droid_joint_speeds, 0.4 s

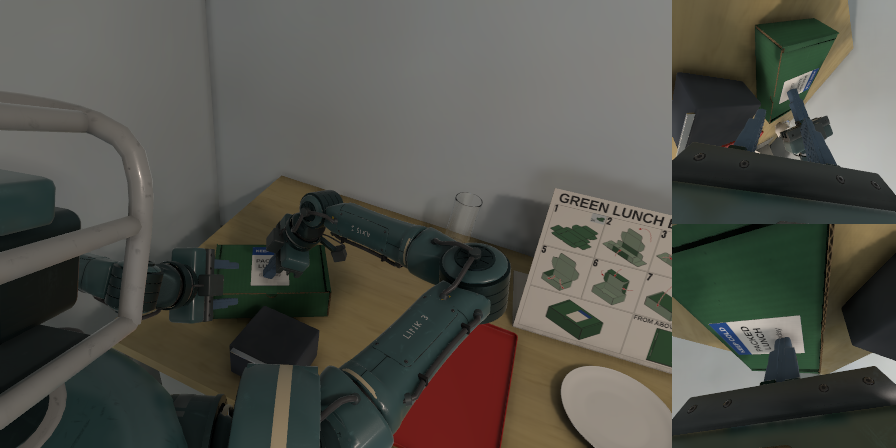R joints 102 48 -110 95 -69 54 -59, 522 -158 84, 16 44 -89, -97 -10 -22, 0. L joints 86 14 -89 123 -146 80 14, 414 -100 151, 67 -45 -59, 68 6 73, 50. Torso joints 375. Base. Camera -162 -225 719, 80 -6 -59, -1 -100 9

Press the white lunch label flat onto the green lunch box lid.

[0.24, 0.16, 0.08, 0.00, 0.17, 0.30, -0.10, 0.64, -0.01, 0.00, -0.01, 0.01, -0.02, 0.01, 0.01, 0.54, 0.006, 0.000, 0.000, 0.000]
